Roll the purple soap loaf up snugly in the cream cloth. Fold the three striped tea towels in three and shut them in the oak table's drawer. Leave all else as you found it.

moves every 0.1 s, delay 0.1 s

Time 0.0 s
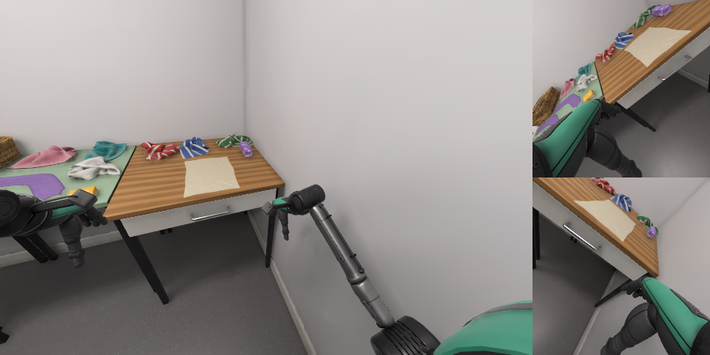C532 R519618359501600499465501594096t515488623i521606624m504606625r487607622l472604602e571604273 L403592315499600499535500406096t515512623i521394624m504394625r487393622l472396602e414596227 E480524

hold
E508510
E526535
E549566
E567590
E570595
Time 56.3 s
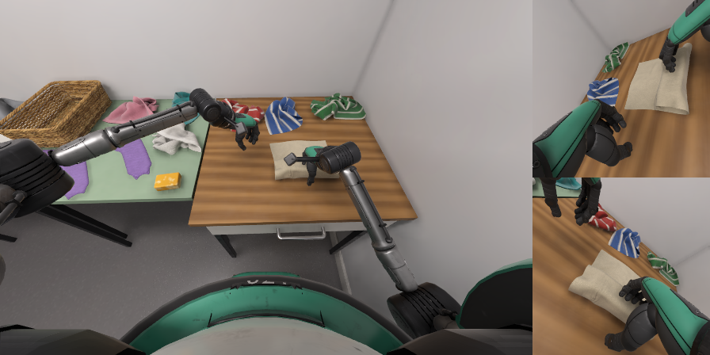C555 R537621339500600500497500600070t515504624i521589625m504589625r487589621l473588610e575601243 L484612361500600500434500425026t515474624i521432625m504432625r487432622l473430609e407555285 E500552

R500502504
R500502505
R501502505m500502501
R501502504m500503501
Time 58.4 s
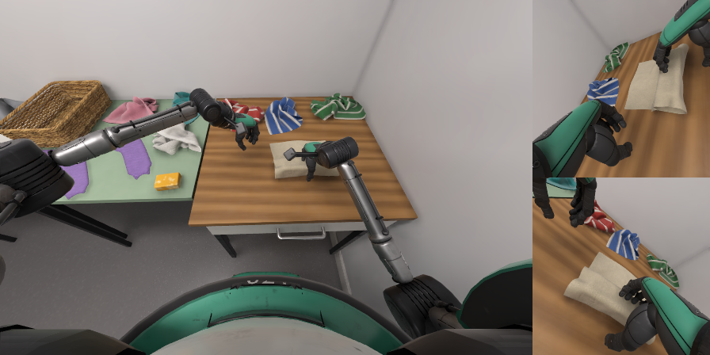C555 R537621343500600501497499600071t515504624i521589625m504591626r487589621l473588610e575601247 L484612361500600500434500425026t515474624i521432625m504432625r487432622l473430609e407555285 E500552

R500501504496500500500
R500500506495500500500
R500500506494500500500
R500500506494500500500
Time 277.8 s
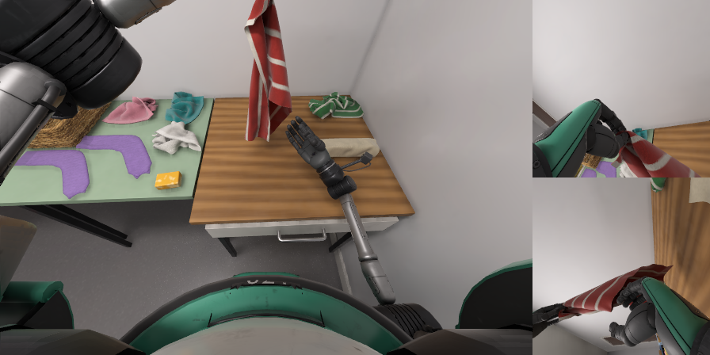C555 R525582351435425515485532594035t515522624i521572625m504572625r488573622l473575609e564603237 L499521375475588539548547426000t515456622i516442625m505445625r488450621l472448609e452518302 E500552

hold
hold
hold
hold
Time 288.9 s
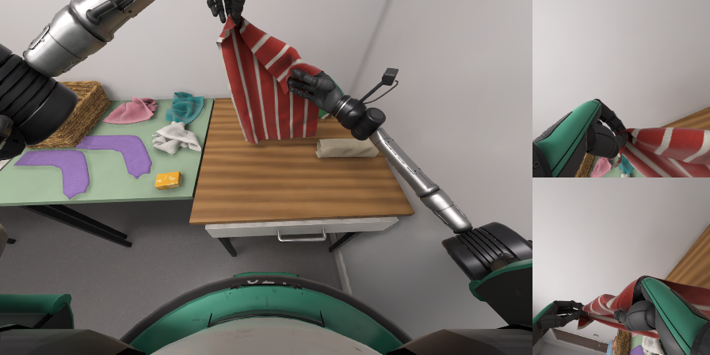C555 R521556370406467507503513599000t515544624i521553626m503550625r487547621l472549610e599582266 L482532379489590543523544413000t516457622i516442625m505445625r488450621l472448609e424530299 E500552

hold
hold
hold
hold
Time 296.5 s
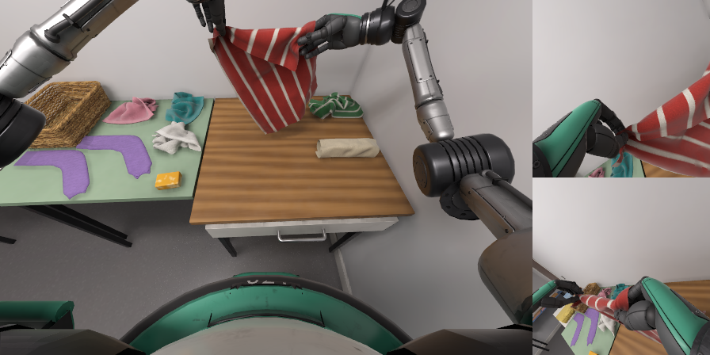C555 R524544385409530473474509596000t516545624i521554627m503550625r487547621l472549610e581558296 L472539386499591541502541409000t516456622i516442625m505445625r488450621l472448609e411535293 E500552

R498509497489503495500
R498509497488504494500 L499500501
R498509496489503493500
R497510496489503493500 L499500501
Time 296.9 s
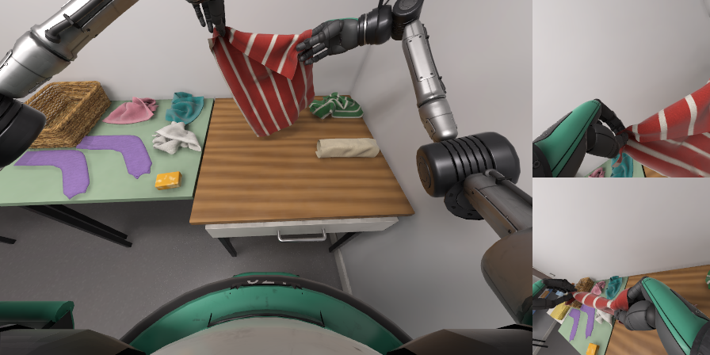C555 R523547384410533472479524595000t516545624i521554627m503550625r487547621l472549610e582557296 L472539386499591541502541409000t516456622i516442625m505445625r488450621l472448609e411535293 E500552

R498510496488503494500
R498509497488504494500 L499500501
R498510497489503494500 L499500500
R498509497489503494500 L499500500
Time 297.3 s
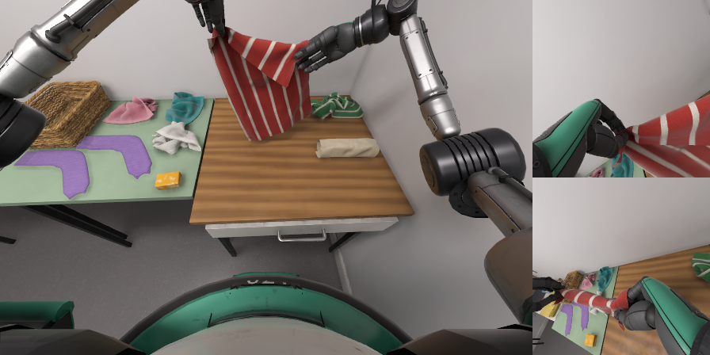C555 R522552383411536471487541590000t516545624i521554627m503549625r487547621l472549610e582556296 L472539387499591541502541409000t516456622i516442625m505445625r488450621l472448609e411535293 E500552

R497510496489503494500 L499500500
R498507497491503495500 L499500501
R499506498493502496500
hold
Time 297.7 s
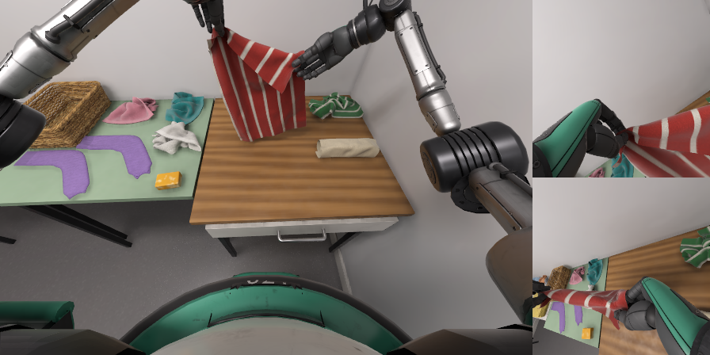C555 R521556381413539469494554584000t516545624i521554627m503549625r487547621l472549610e582554297 L471539387499591541502541409000t516456622i516442625m505445625r488450621l472448609e411535293 E500552

R499501499
R499500499500500499500
hold
R500499500500500500500
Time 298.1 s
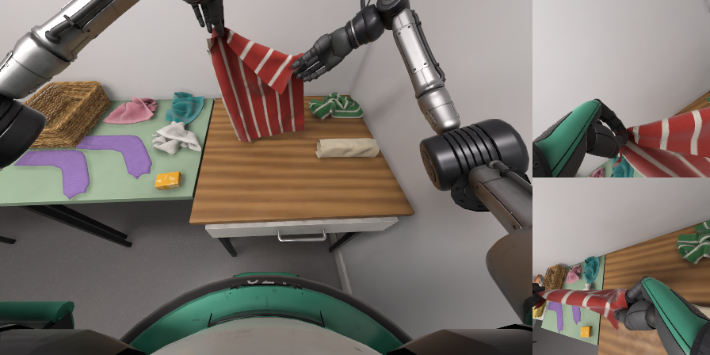C555 R521557381414540468496557582000t516545624i521554627m503549625r487547621l472549610e581553297 L471539387499591541502541409000t516456622i516442625m505445625r488450621l472448609e411535293 E500552

hold
hold
hold
hold
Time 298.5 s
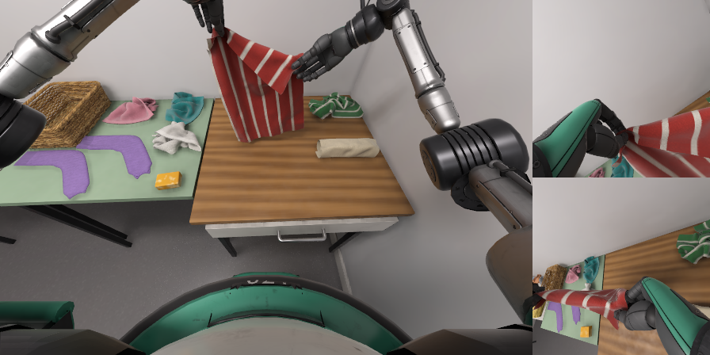C555 R521557381414540468496557582000t516545624i521554627m503549625r487547621l472549610e581553297 L471539387499591541502541409000t516456622i516442625m505445625r488450621l472448609e411535293 E500552

hold
R500499499 L499499499
hold
R500499499
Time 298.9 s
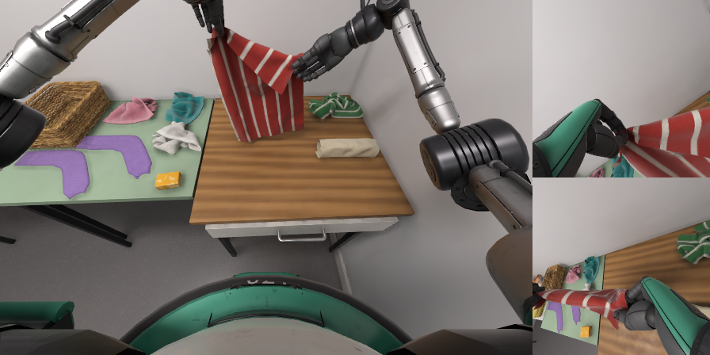C555 R521557381414540468496557582000t516545624i521554627m503549625r487547621l472549610e581553297 L471539387499591541502541409000t516456622i516442625m505445625r488450621l472448609e411535293 E500552

hold
hold
hold
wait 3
R499499503501500501500 L499499503
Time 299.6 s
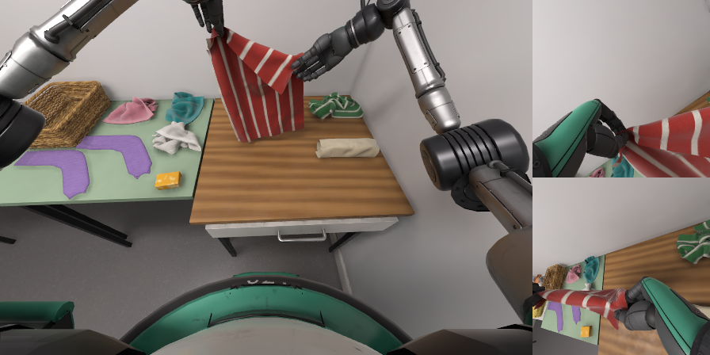C555 R521557381414540468496557582000t516545624i521554627m503549625r487547621l472549610e581553297 L471539387499591541502541409000t516456622i516442625m505445625r488450621l472448609e411535293 E500552

R498499507503499502500 L498499507502500500500
R496499512505498503500 L497498512503500500500
R495499515507498503500 L496499515504500500500
R494499516508498503500 L496498517505500500500
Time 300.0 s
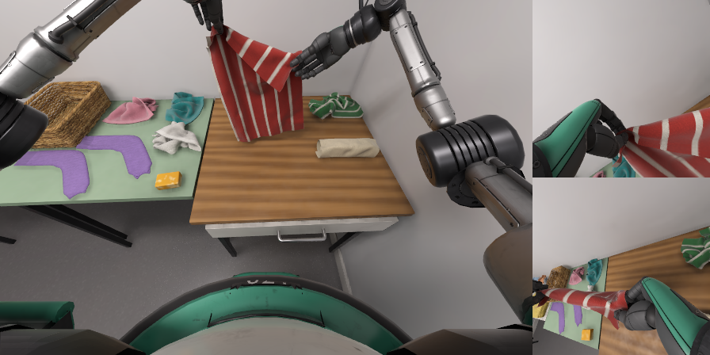C555 R520556384413538469493553585000t516545624i521554627m503549625r487547621l472549610e579552299 L470539391499590543502543410000t516456622i516442625m505445625r488450621l472448609e411535293 E500552

R494500515507498504500 L495499516505500500500
R496501510505499503500 L496501509504500500500
R497504502 L497505500
R498508491500501499500 L498509487
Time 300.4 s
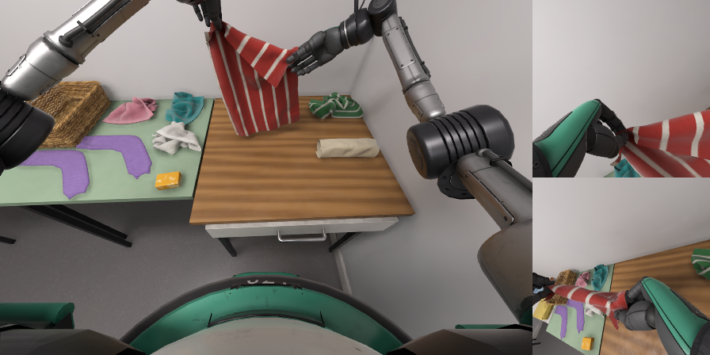C555 R518557390412537470488545589000t516545624i521554627m503549625r487547621l472549610e575550300 L468539396499587548502548413000t516456622i516442625m505445625r488450621l472448609e413536293 E500552

R499512481497501498500 L498512477499500500500e484505490
R500514476495501498500 L499515472e483506489
R500513475494501498500 L499515472498500500500e484505489
R500514476494502497500 L499516472497500500500
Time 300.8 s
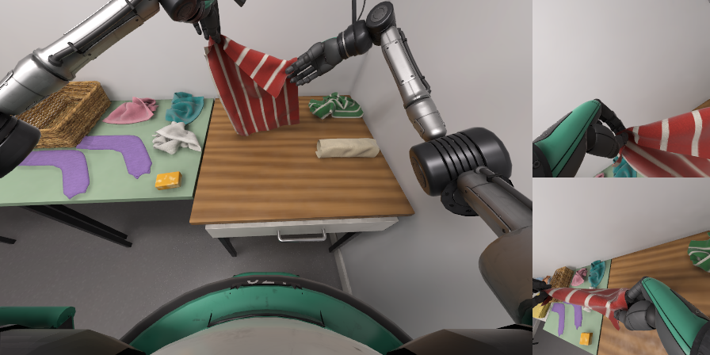C555 R517562382413538469491549587000t516545624i521554627m503549625r487547621l472549610e579557297 L468544387499588548502548412000t516456622i516442625m505445625r488450621l472448609e407538290 E500552

R500513477495502497500 L499516473497500500500
R500514477495501497500 L499516472497500500500
R500514477494501498500 L499516472497500500500
R500516478493501497500 L500518473495501500500
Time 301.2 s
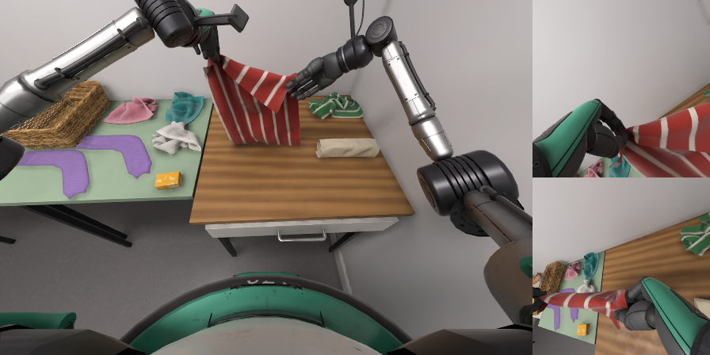C555 R518567373414540469496556583000t516545624i521554627m503549625r487547621l472549610e585564291 L468551376499589545502545411000t516456622i516442625m505445625r488450621l472448609e401541285 E500552

R501517480493501497500 L500521475493501500500
R501518481493501496500 L499522476493501500500
R500519481493502496500e511506490 L499522475493501500500e491501491
R500519480493502496500 L499522475492501501500
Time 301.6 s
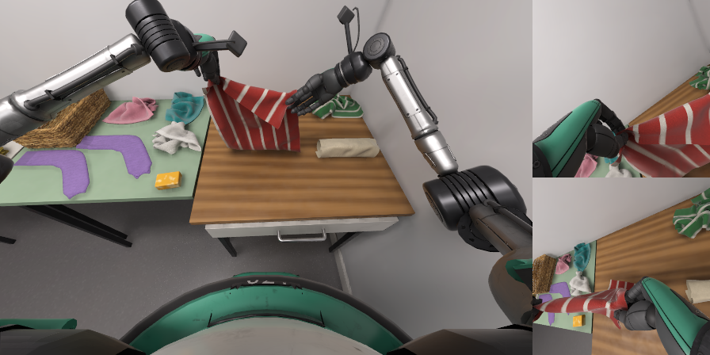C555 R518575364415541467501564577000t516545624i521554627m503549625r487547621l472549610e589568287 L468560365500593537501537407000t516456622i516442625m505445625r488450621l472448609e397544281 E500552

R500518480493502497500 L499522475492501501500
R501518480493501497500 L500522475493501500500
R501519481493501496500 L500522475493501500500
R500518481493502496500 L499522475492501500500
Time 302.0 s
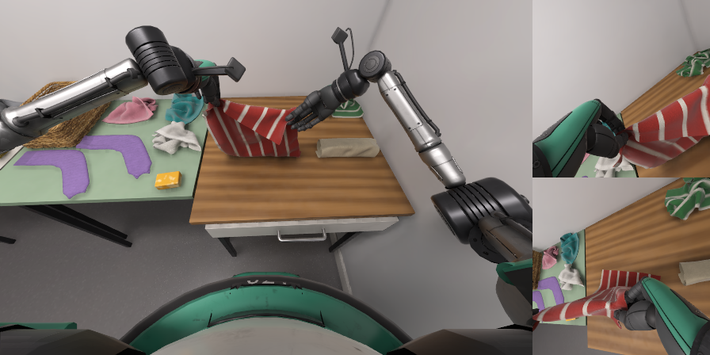C555 R518582356416542466506570571000t516545624i521554627m503549625r487547621l472549610e593571282 L468569354500596528500528404000t516456622i516442625m505445625r488450621l472448609e394545277 E500552

R500518481493502496500 L499522476493501500500
R500514484494501497500 L499518480494501500500
R500510489496501498500 L500513486496501500500
R500505494 L500506493497500500500
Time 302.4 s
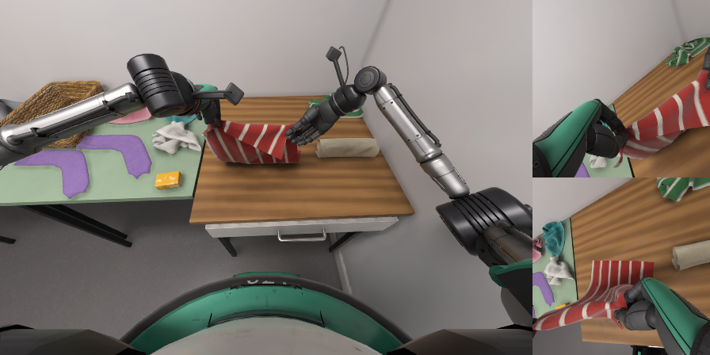C555 R518589349417543464511576564000t516545624i521555627m503549625r487547621l472549610e596573279 L468577345501598519498519402000t516456622i516442625m505445625r488450621l472448609e391547273 E500552

L500502497
R500500500
hold
hold
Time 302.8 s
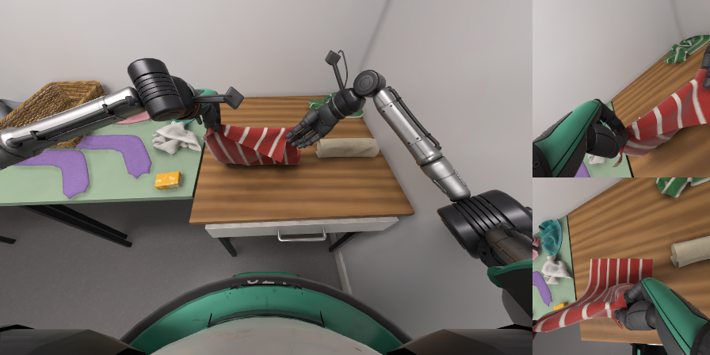C555 R519590348417543464512576563000t516545624i521555627m503549625r487547621l472549610e596574277 L468578343501599517498517402000t516456622i516442625m505445625r488450621l472448609e391547272 E500552

hold
hold
hold
hold
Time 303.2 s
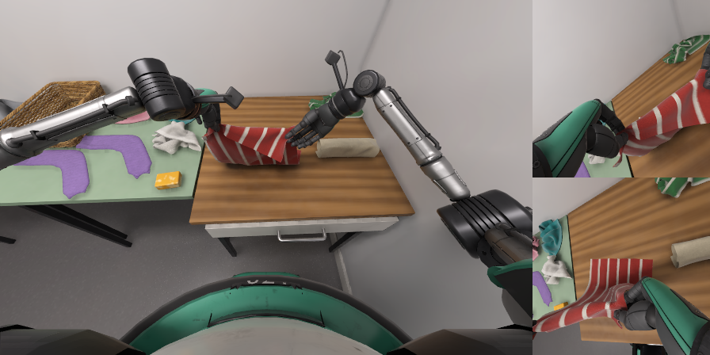C555 R519590348417543464512576563000t516545624i521555627m503549625r487547621l472549610e596574278 L468578343501599517498517402000t516456622i516442625m505445625r488450621l472448609e391547272 E500552

hold
hold
hold
Re491507499
Re482515498
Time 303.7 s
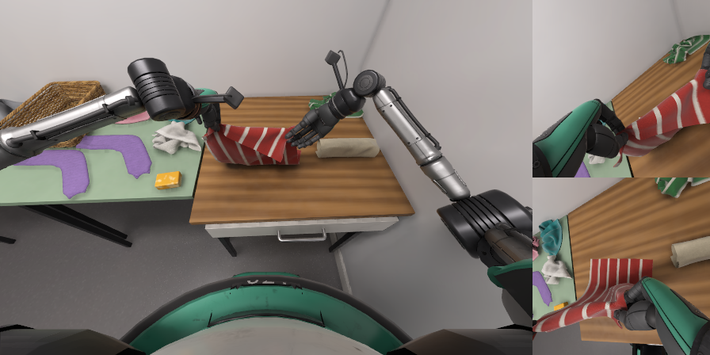C555 R519590348417543464512576563000t516545624i521555627m503549625r487547621l472549610e596574278 L468578343501599517498517402000t516456622i516442625m505445625r488450621l472448609e391547272 E500552

Re476520497
R500500500e475520498
Re478515498
hold
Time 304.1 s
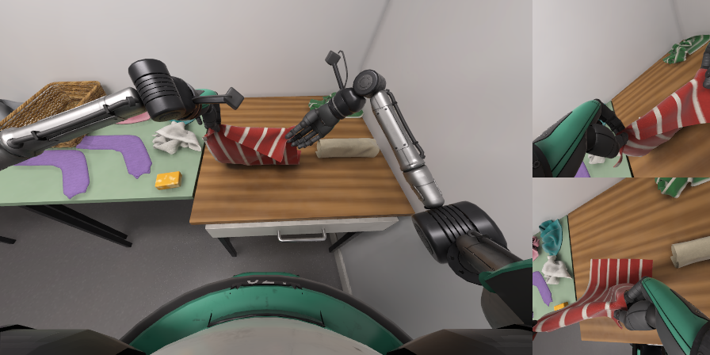C555 R519590348417543464512577563000t516545624i521555627m503549625r487547621l472549610e588581276 L468579343501599517498517402000t516456622i516442625m505445625r488450621l472448609e391547272 E500552

hold
hold
hold
hold
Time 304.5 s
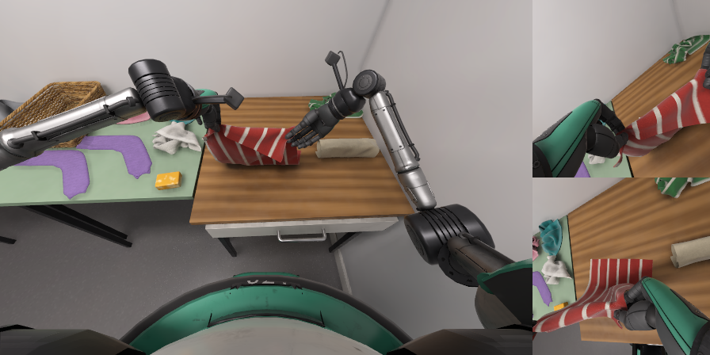C555 R519590349417543464512577563000t516545624i521555627m503549625r487547621l472549610e585583276 L468579343501599517498517402000t516456622i516442625m505445625r488450621l472448609e391547273 E500552

R500504495498500499500 L500505496499500501500
R500509490497501498500 L499511492498501501500
R500514484495501497500 L499518486497502500500
R501517480493502497500 L498523482496502500500
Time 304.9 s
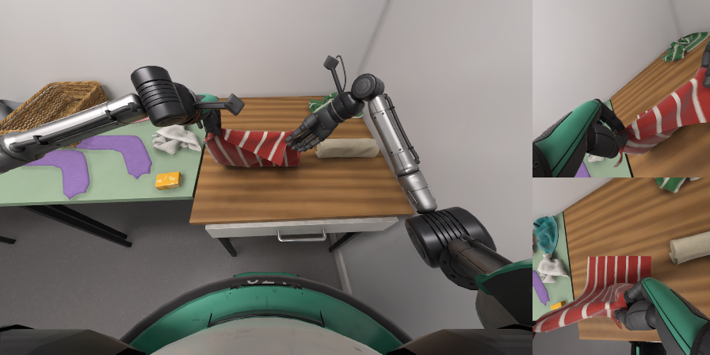C555 R519593346418543464514578561000t516545624i521555627m503549625r487547621l472549610e585583275 L467582341500599516497516401000t516456622i516442625m505445625r488450621l472448609e391548272 E500552

R501520477492502496500 L498526479495502500500
R501521477492502496500 L498526480495502500500
R500520477492502496500 L499526480495502500500e495502491
R500521477492502496500 L499526480495502501500
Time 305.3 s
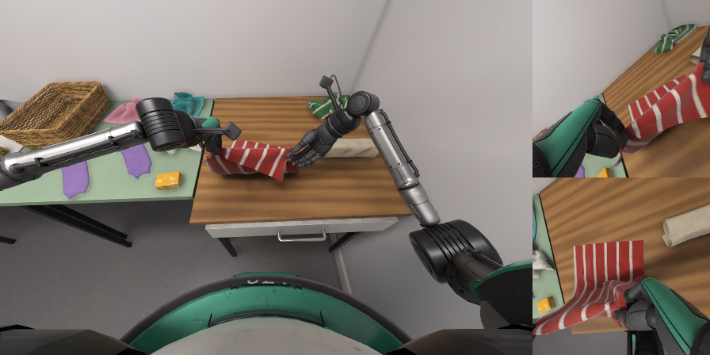C555 R519601337419544461520583552000t516545624i521555627m504549625r487547621l472549610e587586269 L467592333501600509495509401000t516456622i516442625m505445625r488450621l472448609e388550267 E500552

R501521477492502496500 L499526480495502501500
R501520478493502496500 L498526480495502500500
R500519478494502497500 L498525480495502500500
R500518478494501497500 L498524480496502500500
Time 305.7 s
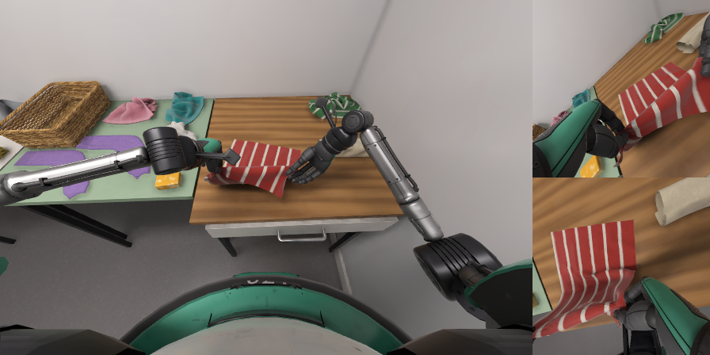C555 R520609327420544460526587542000t516545624i521555627m504548625r487547621l472549610e589589263 L466603324500600502492502400000t516456622i516442625m505445625r488450621l472448609e387551263 E500552

R501516478495501497500 L498522480497502501500
R501514479 L499521479497502501500
R501513479498500499500 L499520479497502500500
R501513479498500499500 L498520479497503500500
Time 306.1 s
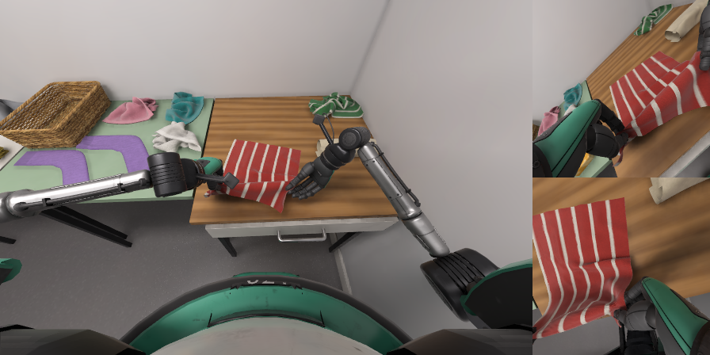C555 R520616318421545458530588537000t516545624i521555627m504548625r487547621l472549610e591591257 L466612315499600497489497401000t516456622i516442625m505445625r488450621l472448609e385553260 E500552

R500513479497500499500 L498519480498503500500t504472485
R500513479 L498519480498503500500
R501512482498501499500 L499519482498502500500
R501511485 L499518484m500510495
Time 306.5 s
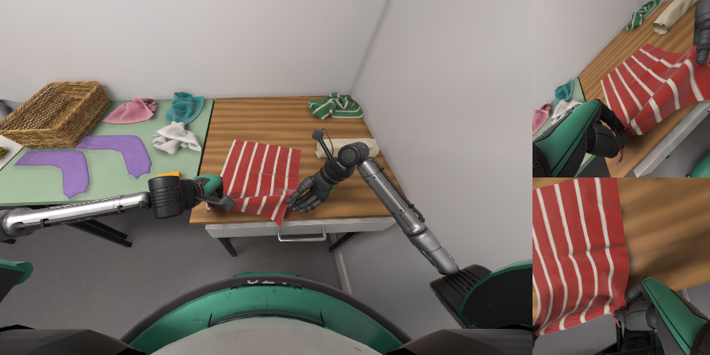C555 R520621310421544457531589534000t516545624i521555627m504548625r487547621l472549610e594592250 L465620307499600494485494401000t516456622i516442625m505445625r488450621l472448609e384554255 E500552

R501510488 L499516487
R500509489 L499515489501500500500
R500508490 L499514490502500500500l500501500e499502497
R500509490 L499514491
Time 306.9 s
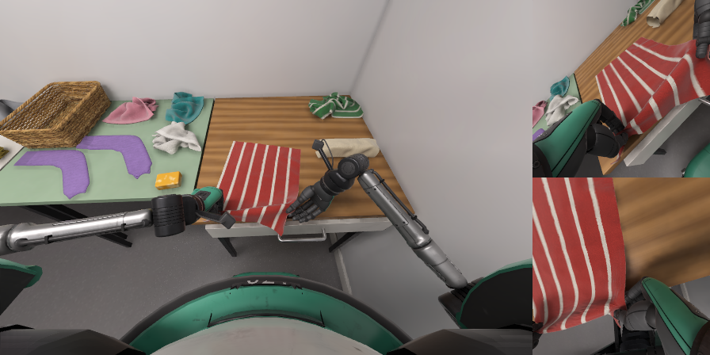C555 R521625305421544457532589534000t516545624i521555627m504548625r487547621l472549610e595593245 L465627302499600494484494401000t516456622i516442625m504445625r488450621l472448609e383556252 E500552

R501507492 L499511492501500500500
R501505495 L500508494501500500500
R501502498 L500504496
R500501499
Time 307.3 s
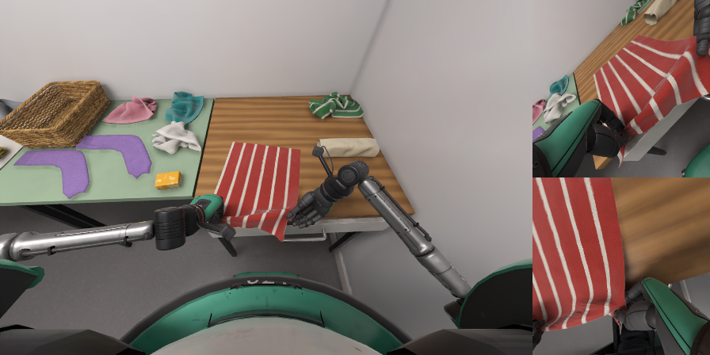C555 R521628302421544457532589534000t516545624i521555627m504548625r487547621l472549610e596593242 L465631299499600496484496401000t516456622i516442625m504445625r488450621l472449609e383557251 E500552

hold
hold
hold
hold
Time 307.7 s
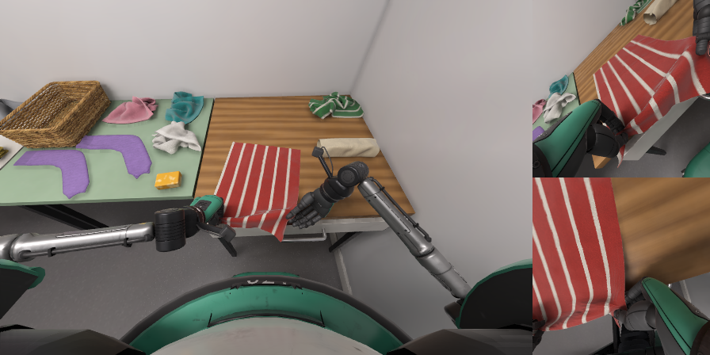C555 R521628302421544457532589534000t516545624i521555627m504548625r487547621l472549610e596593241 L465631299499600496484496401000t516456622i516442625m504445625r488450621l472449609e383557251 E500552

hold
hold
Rt502524488i498480492m501495497r500502500l500502500 Lt503477488i504519492m501507496r500498500l500497501
Rt500508495i499492496m501504499r500508501l498507500 Lt501494497i504507497m500498499r499490501l499491501
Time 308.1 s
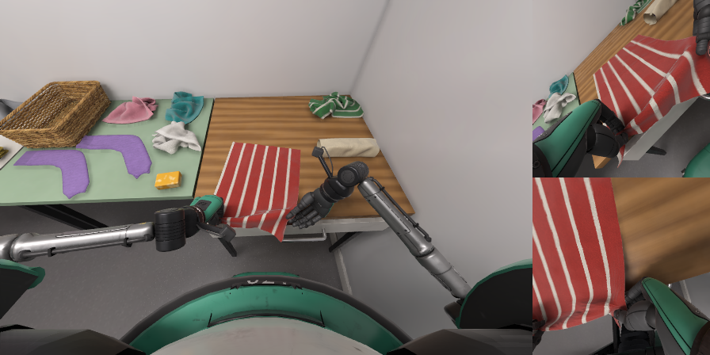C555 R521628302421544457532589534000t517545624i521555627m504548625r487547621l472549610e596593241 L465631299499600496484496401000t516456622i516442625m504445625r488450621l472449609e383557251 E500552

R501499500t498491500i498507500m500512500r500514501l499514500 L500500500499500500500t499514502i503493500m500488500r500484501l499485501
Rt497486500i496511499m500513500r500510500l500515500 L500500499t497520502i499489499m500486500r500487500l500484500
R501498499t499483501i498511498m500514501r500508499l501510500 L500499499499500500500t497523502i500487500m500487500r501491499l501489499
Rt499489501i499506499m500507501r500506500 L499499499498500500500t499512501i500493500m500494500r500494499l501493499
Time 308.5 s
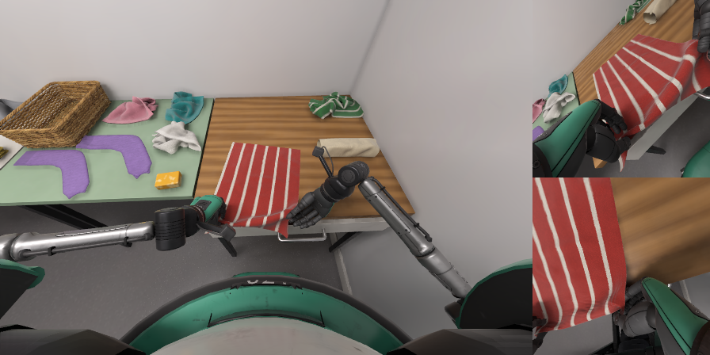C555 R521628302421544457532589534009t515536624i521561626m504560625r487559622l472563610e596593241 L465631298499600495484495401020t516469624i521435625m504434625r487435622l472433610e383557251 E500552

R501499499t500496501i500501500m500502501 L499499499t499503500m500499500
R502499499t500500501m500499500 L499498499498500501500
R506499498 L500496499497500501500
R511499497t500501500 L500493500496500500500
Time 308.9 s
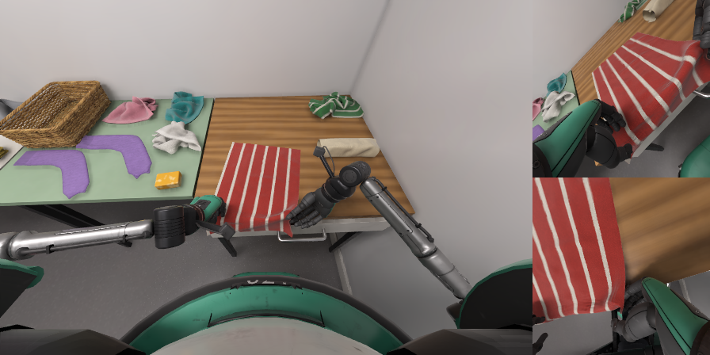C555 R522627301421544457532589534020t515529625i521564626m504564625r487564622l472565610e597592241 L465631298498600492484492402030t515476624i521430625m504431625r487430621l472428609e383556251 E500552

R514499497 L500492500496500500500
R515498497 L500491500496500501500
R516497497 L500489502495500501500
R518496499 L500486505494500501500
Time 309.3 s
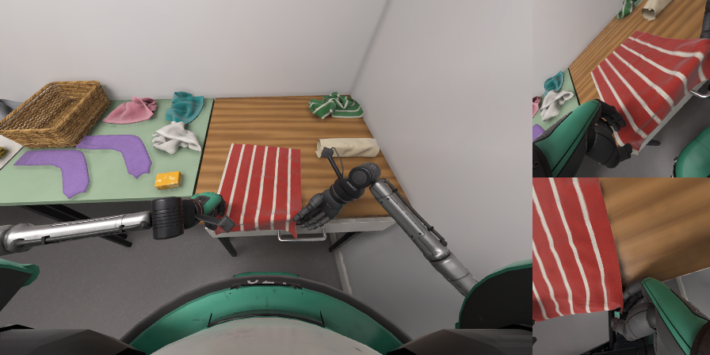C555 R527627300421544457532589534019t515530625i521564626m504564625r487564622l472565610e600591239 L465627298498599487485487402030t515476624i521430625m504431625r487430621l472428609e383555252 E500552

R519495500 L500484508494500501500
R519494501 L500483509494500502500
R516494501 L500485508495501501500
R512496501 L501489505496501501500
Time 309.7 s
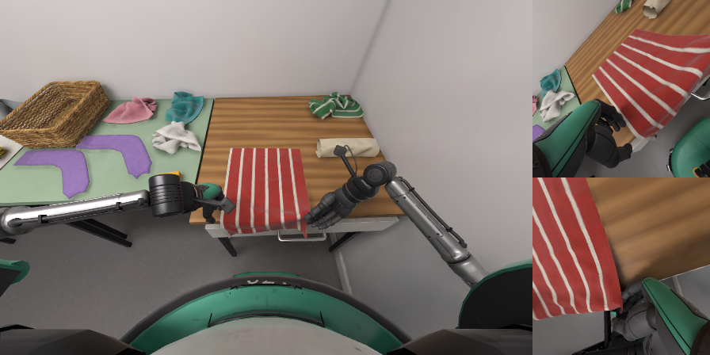C555 R535625300421545457532589534019t515530625i521564626m504564625r487564622l472565610e604588236 L464621301497598479485478404030t515476624i521430625m504431625r487430621l472428609e384554256 E500552

R507498500 L500494502
hold
hold
hold
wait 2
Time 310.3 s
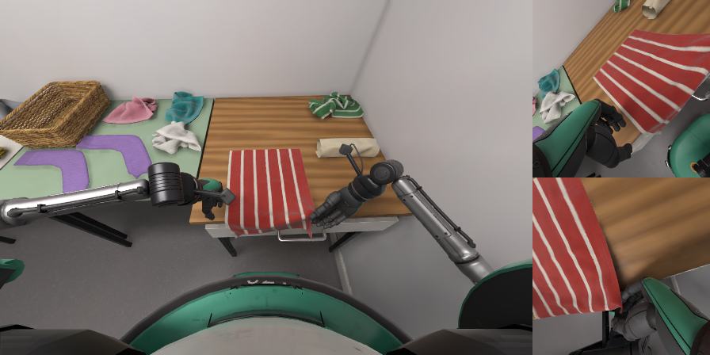C555 R538624300421544457532589534019t515530625i521564626m504564625r487564622l472565610e606587236 L465619302496597476484476404030t515476624i521430625m504431625r487430621l472428609e384553257 E500552

L500501501
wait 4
R500500501 L500500501 B499500500
R500500503 L500500502 B498500500
R500500504 L500499503 B496500500
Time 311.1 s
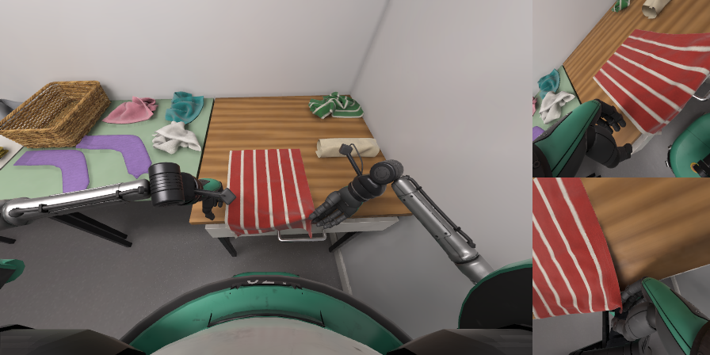C555 R537624301421544457532589534019t515530625i521564626m504564625r487564622l472565610e606587236 L464619302496597476484476404030t515476624i521430625m504431625r487430621l472428609e384553257 E500552

R500499504 L500499504 B495500500
R500499504 L500499505 B494500500
R500499506 L500500506 B494500500
R500500508 L500500508 B493500500
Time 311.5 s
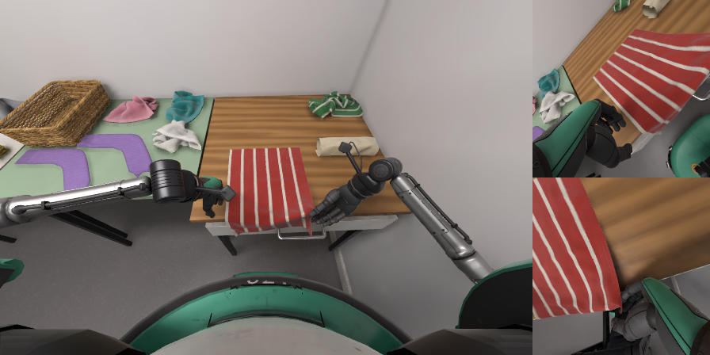C555 R537624303421544457532589534019t515530625i521564626m504564625r487564622l472565610e605587238 L464619304496597476484476404030t515476624i521430625m504431625r487430621l472428609e385553258 E500552

R500500509 L500500509 B491500500
R500500509 L500499510 B490500500
R500500509 L500499510 B489500500
R500499511 L500499511 B489500500
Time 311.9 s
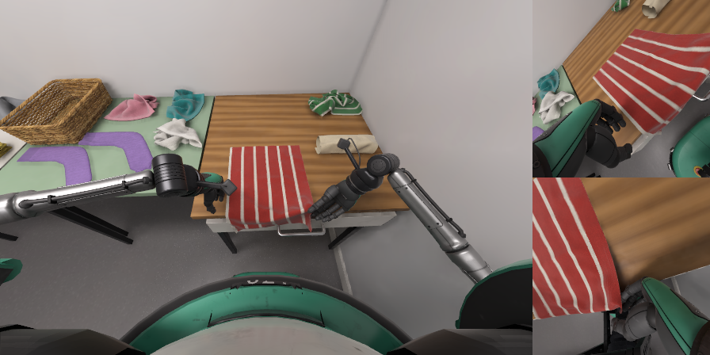C555 R537624306421544457532589533019t515530625i521564626m504564625r487564622l472565610e604588240 L464619307496597476484475404030t515476624i521430625m504431625r487430621l472428609e385554259 E500552

R500500513 L500500512 B488500500
R500500514 L500500513 B487500500
R500500514 L500500514e503498507 B486500500
R500499514 L500499514 B485500500
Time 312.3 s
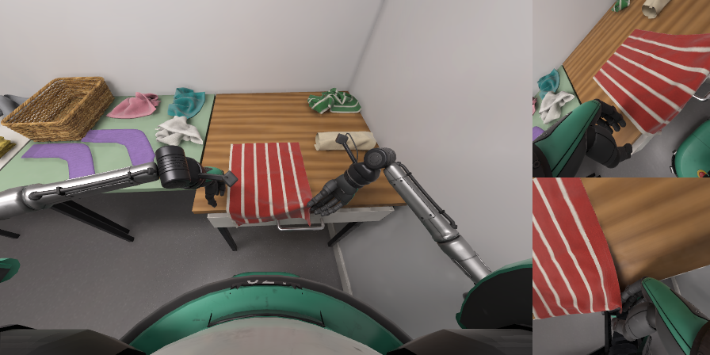C555 R537624311421544457532589533019t515530625i521564626m504564625r487564622l472565610e602588245 L464619312496597476484475404030t515476624i521430625m504431625r487430621l472428609e387554261 E500552

R500499514 L500499514 B484500500
R500500515 L500500515 B484500500
R500500516 L500499517 B484500500
R500499517 L500499517 B483500500
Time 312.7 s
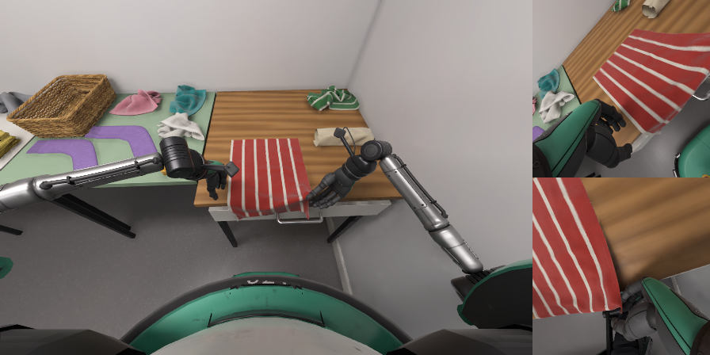C555 R537624317421544457532589533019t515530625i521564626m504564625r487564622l472565610e600588250 L464619318496597476484475404030t515476624i521430625m504431625r487430621l472428609e388554265 E500552

R500499518 L500500517 B482500500
R500500517 L500500517 B482500500
R500500517 L500499517 B482500500
R500500518 L500499518 B482500500
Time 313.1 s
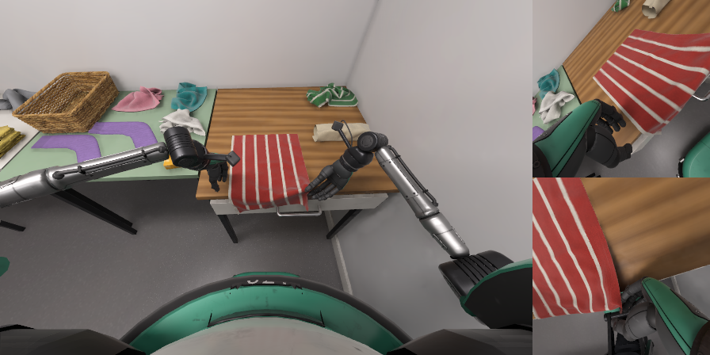C555 R537624324421544457532589533019t515530625i521564626m504564625r487564622l472565610e597588256 L464619326496597476484476404030t515476624i521430625m504431625r487430621l472428609e391555268 E500552

R500499518 L500500518 B482500500
R500499518 L500500518 B482500500
R500500518 L501499517 B482500500
R500500517 L500499517 B482500500
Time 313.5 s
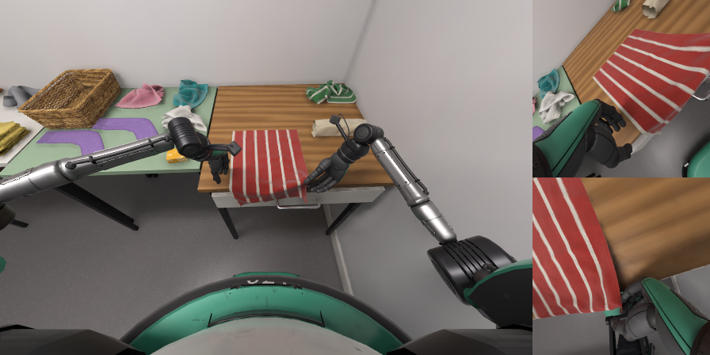C555 R537624332421544457531589533019t515530625i521564626m504564625r487564622l472565610e593587263 L464619333496597476484475404030t515476624i521430625m504431625r487430621l472428609e393556271 E500552

R500500517 L500499517 B482500500
R500499517 L500500518 B482500500
R500499517 L501500517 B483500500
R500500517 L500500517e507497508 B483500500
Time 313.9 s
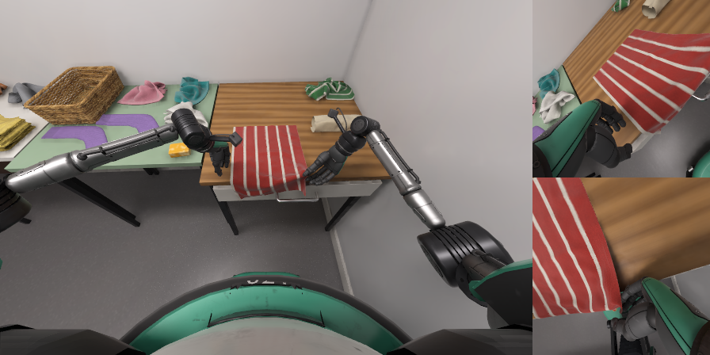C555 R537624339421544457532589533019t515530625i521564626m504564625r487564622l472565610e590585269 L464619340496597476484476404030t515476624i521430625m504431625r487430621l472428609e396556275 E500552

R500500517 L500499516 B484500500
R500499516 L500499515 B484500500
R500500514 L500500514 B485500500
R500500514 L500500515 B485500500
